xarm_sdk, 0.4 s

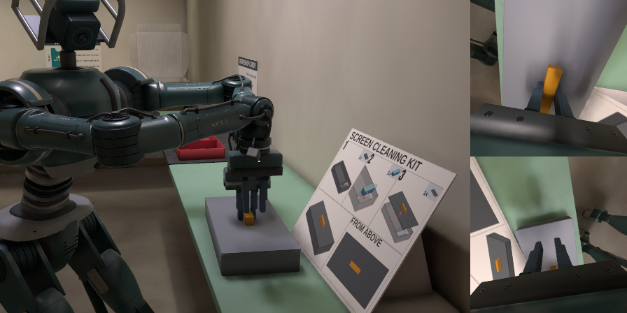R 526 -45 151, 0 0 -100, -87 -50 0, 24. L 449 119 69, 0 0 -100, 87 50 0, 22. Base. Camera 896 -1108 532, -35 91 -23, 93 36 0
right.set_servo_cartesian([525.9, -44.5, 151.0, -180.0, -0.2, -60.0])
right.set_gripper_position(187)
left.set_servo_cartesian([448.9, 119.3, 68.6, 179.8, -0.2, 119.7])
left.set_gripper_position(167)
base.move(0.0, 0.0, 0.0)

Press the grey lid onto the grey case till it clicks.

right.set_servo_cartesian([525.7, -44.6, 150.8, -179.8, -0.2, -60.1])
left.set_servo_cartesian([448.0, 119.6, 70.2, 179.9, -0.3, 119.9])
left.set_gripper_position(0)
base.move(0.0, 0.1, 0.0)
